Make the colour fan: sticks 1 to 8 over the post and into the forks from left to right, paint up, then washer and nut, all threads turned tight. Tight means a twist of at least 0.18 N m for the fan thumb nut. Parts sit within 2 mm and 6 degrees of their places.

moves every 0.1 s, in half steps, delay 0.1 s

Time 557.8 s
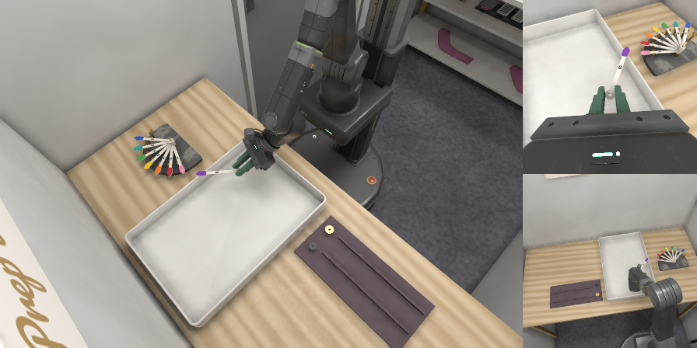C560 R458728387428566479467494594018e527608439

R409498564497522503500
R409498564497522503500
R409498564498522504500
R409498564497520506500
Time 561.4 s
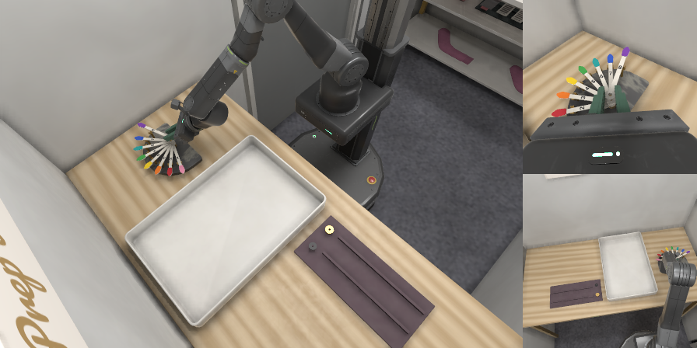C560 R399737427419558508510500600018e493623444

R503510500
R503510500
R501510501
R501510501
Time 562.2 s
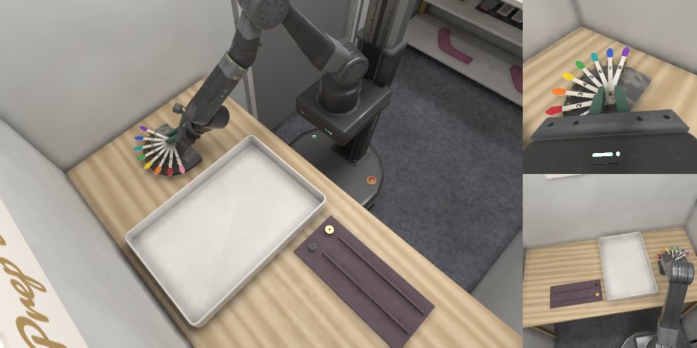C560 R399741427419558508510500600018e491625442

hold
R503500500500500500510
hold
hold
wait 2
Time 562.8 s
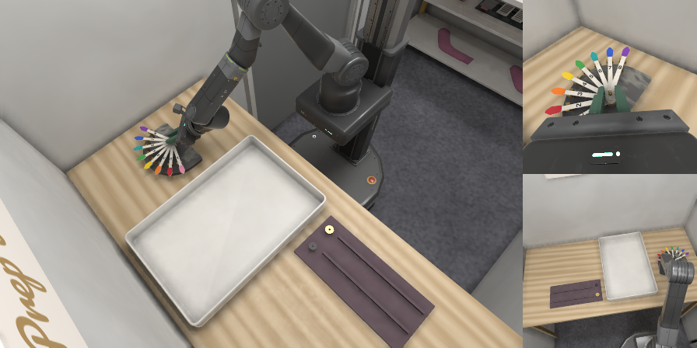C560 R400741427419558508510500600025e491625442

hold
hold
hold
R503466500500500500505
R510436493
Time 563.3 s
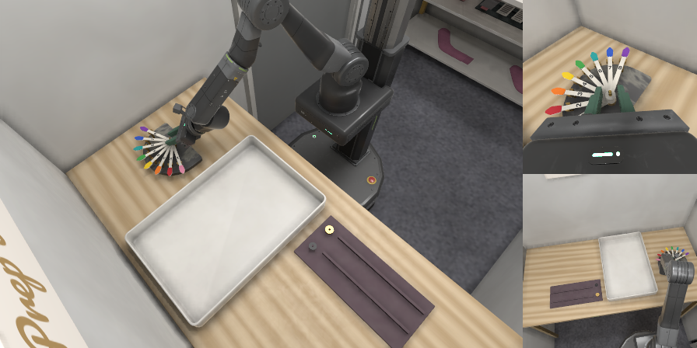C560 R400739427419558508510500600033e492624443

R538430473501496499500
R564446448502492496500
R580466433503490494500
R587484429503492494500
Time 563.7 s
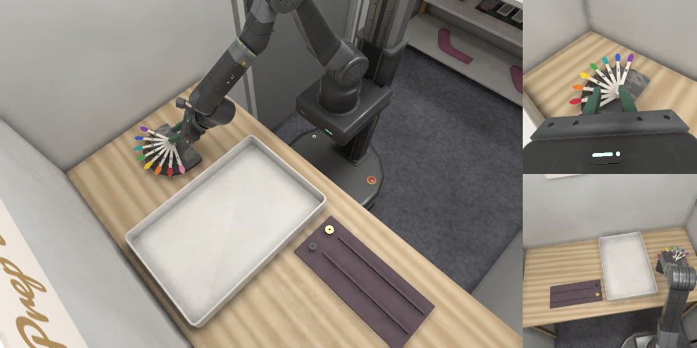C560 R411727417420560505505499600033e505615444

R590496427502492496500
R590498427502490496500
R591498428503490497500
R590500429503490497500
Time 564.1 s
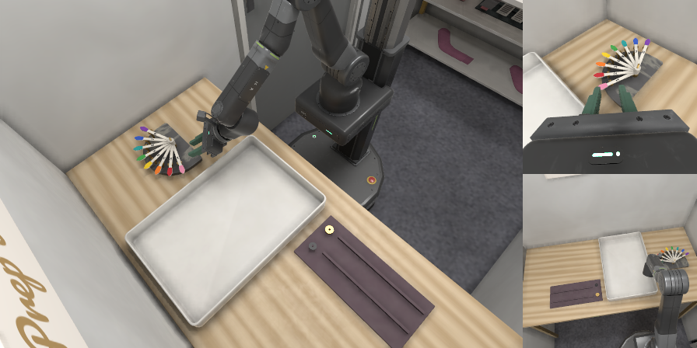C560 R430727401421562501498497600033e515612438

R590500429503490497500
R589500428501488499500
R589500428501488499500
R590498429501488499500
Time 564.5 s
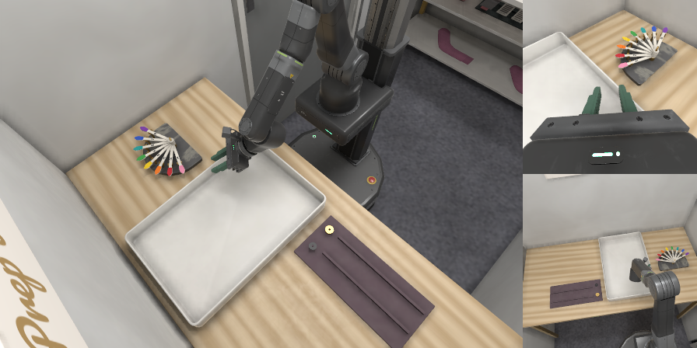C560 R449727385422563496490495599033e524612432

R590498429501488499500
R590500429501488501500
R587500429501488501500
R589500428500488500500
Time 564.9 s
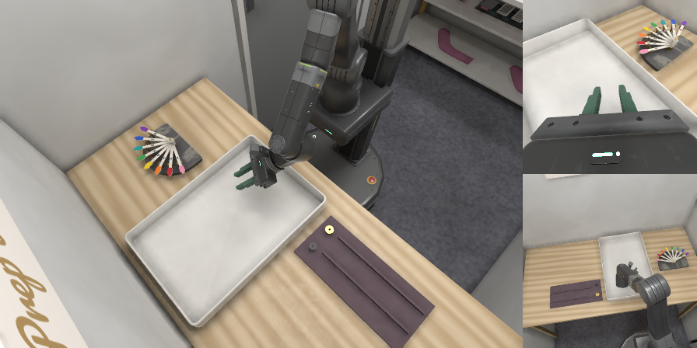C560 R469727369423562490482493598033e532612426

R587498429497490500500
R589498431497490503500
R589500431497490503500
R589500428496490501500
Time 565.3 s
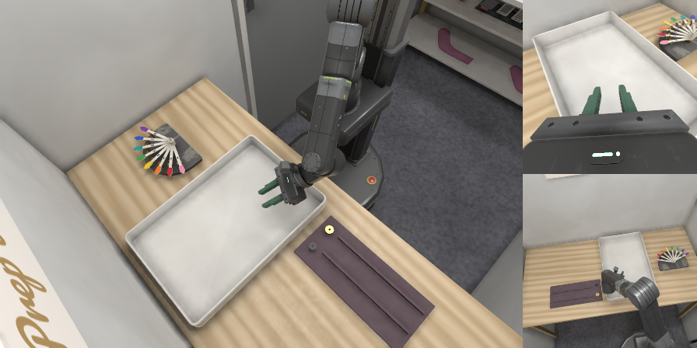C560 R488727354423561483474494597033e541614418

R587504429496492501500
R589508431496494501500
R587520432494494500500
R581532435494494500500
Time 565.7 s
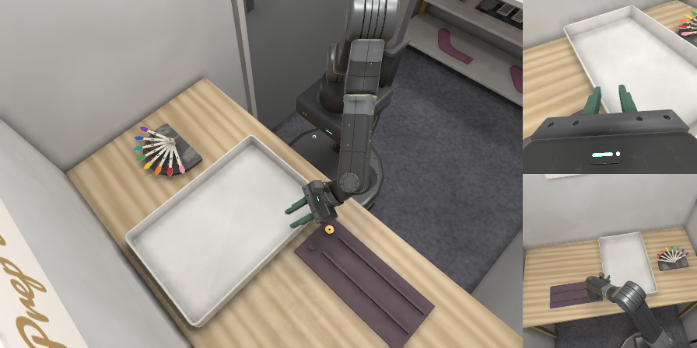C560 R507729338423560477470497595033e550619409

R565550447494494500500
R549562462494494500500
R528560480
R513548493
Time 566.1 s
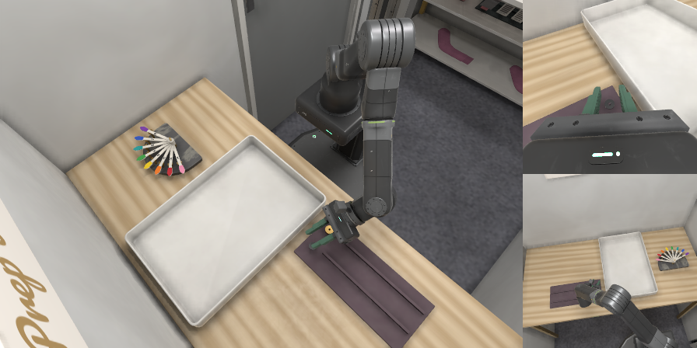C560 R518742329424559473467500594033e556629398

R503526500
hold
R500498503
hold
hold
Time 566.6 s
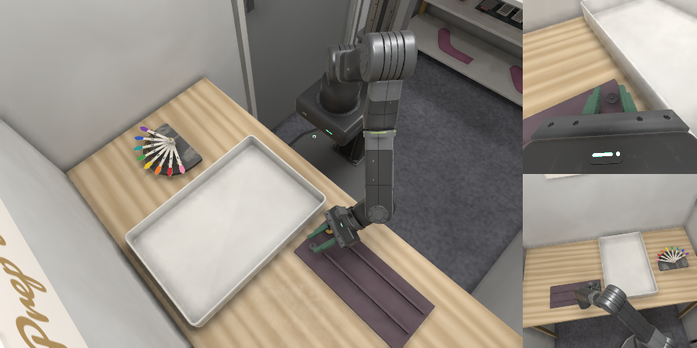C560 R518745328424559473466500594033e556631396

hold
hold
R498498504
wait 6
R497512503
R497524503
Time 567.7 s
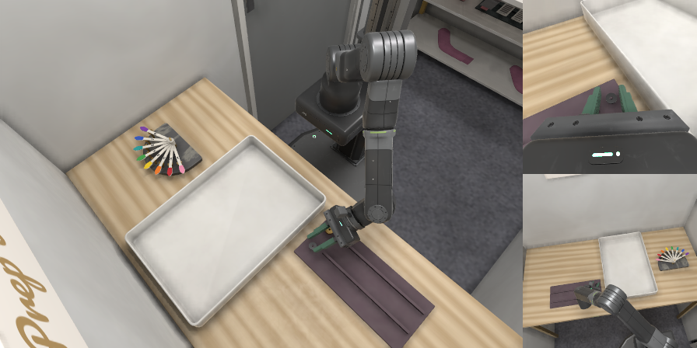C560 R518745329424559473466500594033e556631395

R499526501
R499518501
R500508503
R500502503
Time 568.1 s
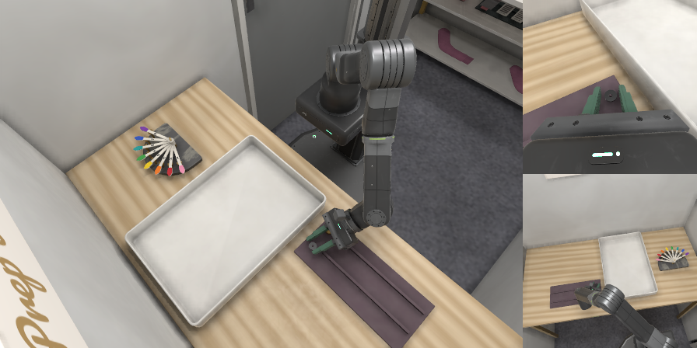C560 R518750329424559473466500594033e556634392

hold
R500498503500500500467
hold
hold
hold
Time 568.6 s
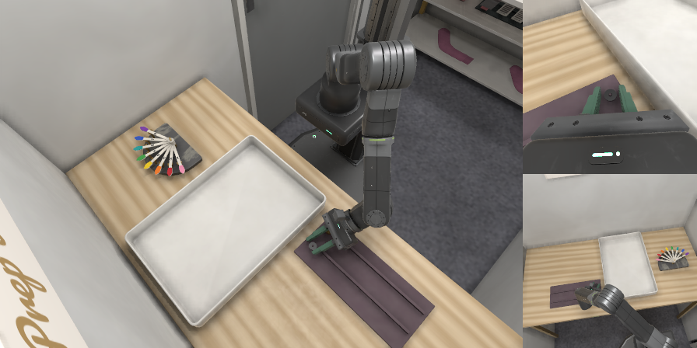C560 R518751329424559473466500594032e556634392

hold
hold
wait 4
R498468504
R493438507500498500500
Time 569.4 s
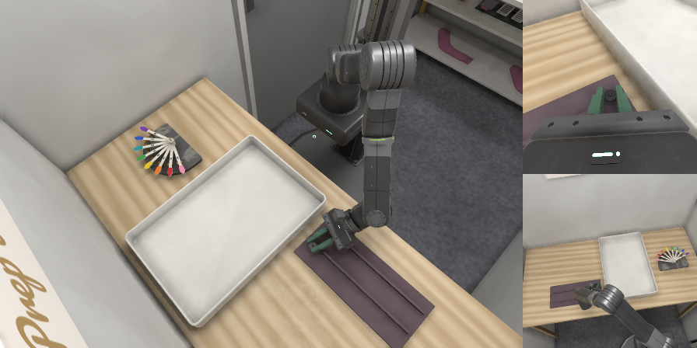C560 R518749329424559473466500594021e556633394

R478420521501496499500
R459422535504494499500
R442434549506490497500
R429452559506486497500
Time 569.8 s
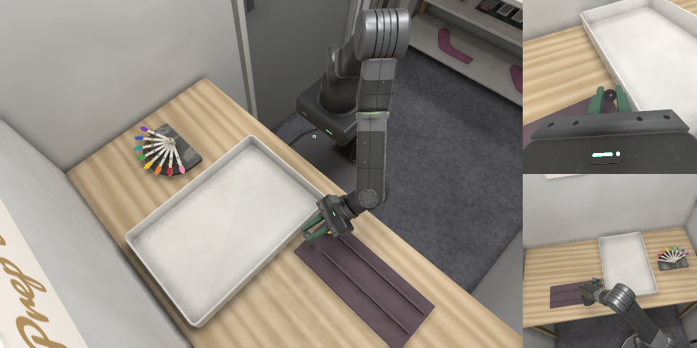C560 R510733335426561471461498592021e551620408

R423468564504484499500
R421478565503484497500
R420488567503486497500
R419492568501486499500
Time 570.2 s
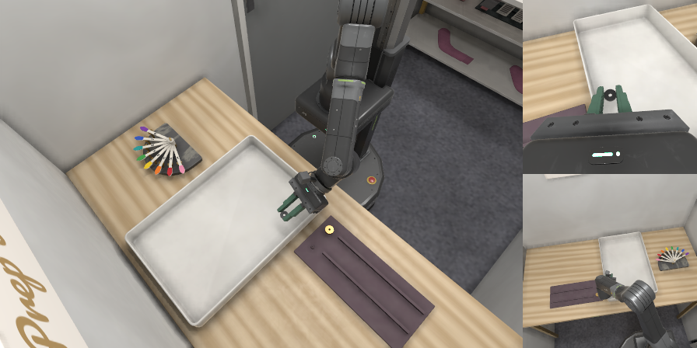C560 R493728349431563464451496587021e542612422

R419496568499486499500
R421498568499488499500
R421500568500490497500
R420498567499492496500
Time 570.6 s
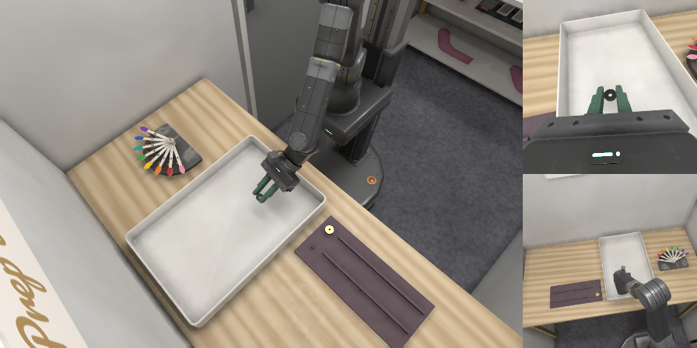C560 R475728363436564457442497582021e534609432

R419498568499494496500
R419498568499494496500
R419498568499494496500
R419498568497494497500
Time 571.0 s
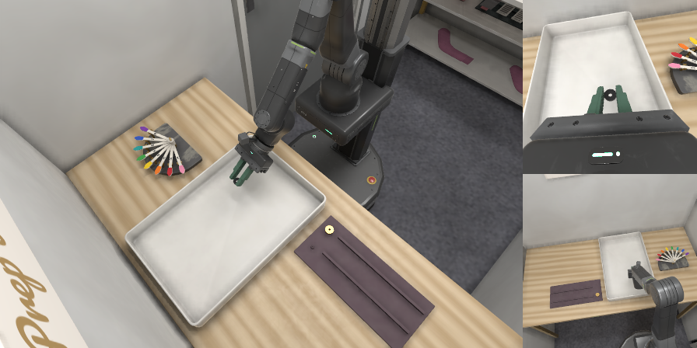C560 R458728378441566453438501579021e525608441

R420498567497494500500
R420498567497494500500
R420498567496494501500
R419498568494492503500
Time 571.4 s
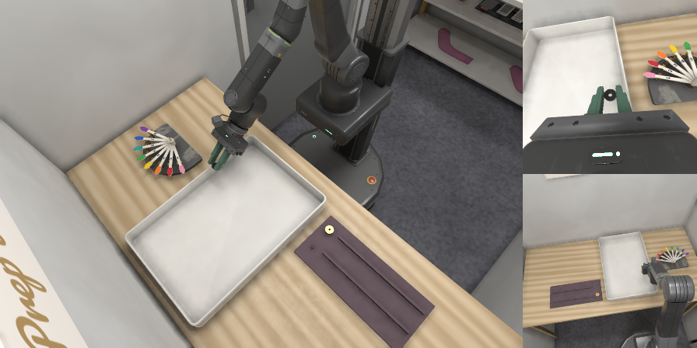C560 R440728392444565449434503575021e516609448

R419498568494490503500
R420498567497488503500
R421498565498486504500
R421498565498484504500
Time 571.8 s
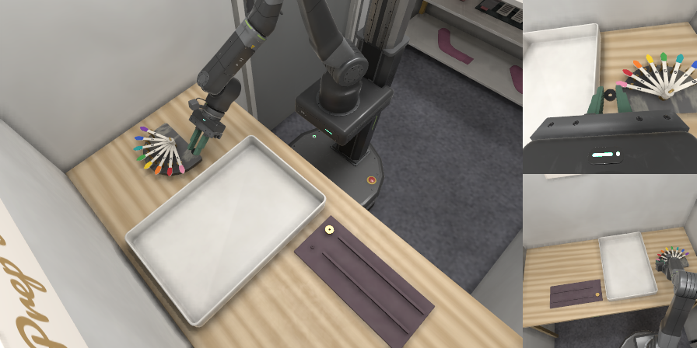C560 R422728407448562442428504569021e505613455

R421500568498486504500
R423504567500488506500
R430512560500492506500
R440522550500498506500
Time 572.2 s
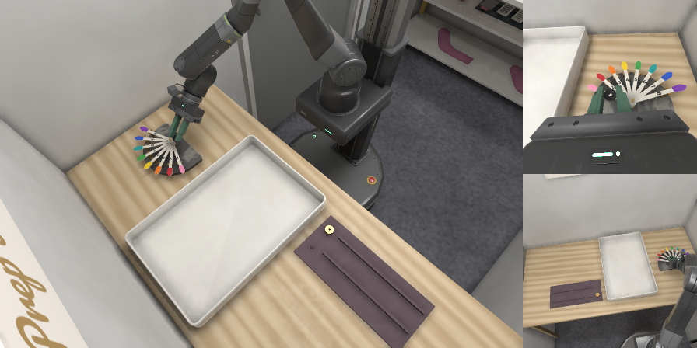C560 R406729421452560437421502562021e493619462

R461532534500502506500
R482534516
R494520505
R500506500
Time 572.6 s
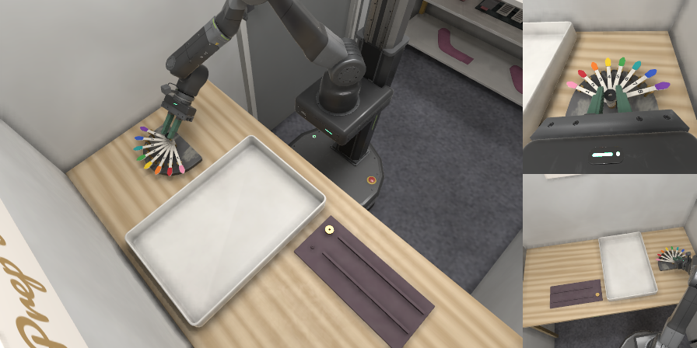C560 R400736426450559437422500562021e485625465

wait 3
R503498500
R504498499
R507498499
hold
